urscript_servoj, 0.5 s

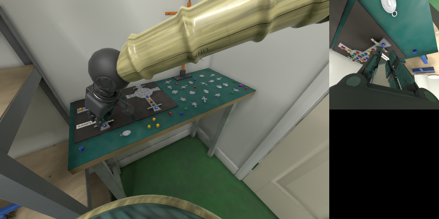R joints 136 -3 88 118 113 36 -151, 277 399 70, -3 55 -83, -100 -8 -1, 20. Torso joints 260. Camera 123 44 368, 66 39 -64, 51 -86 0
servoj([2.3748, -0.0549, 1.5438, 2.0682, 1.9798, 0.6236, -2.6372])
rq_move(210)
set_torso([0.260])

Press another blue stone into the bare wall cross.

servoj([2.3052, -0.0922, 1.6014, 2.1638, 1.8894, 0.4876, -2.7129])
